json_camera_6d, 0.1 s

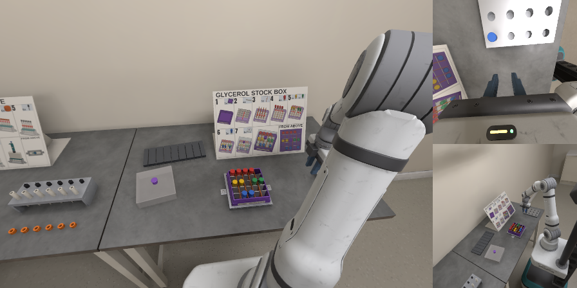R 358 88 701, -1 74 68, 11 67 -73, 29. Base. Camera 1439, 0 -73 -68
{"arm": {"position": [0.358, 0.088, 0.701], "rotation": [0.994, -0.069, 0.088, 0.111, 0.674, -0.730], "gripper": 0.029}, "base": [0.000, 0.000, 0.000]}

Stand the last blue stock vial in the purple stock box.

{"arm": {"position": [0.403, 0.077, 0.714], "rotation": [0.994, -0.074, 0.083, 0.111, 0.673, -0.731], "gripper": 0.029}, "base": [0.000, 0.000, 0.000]}
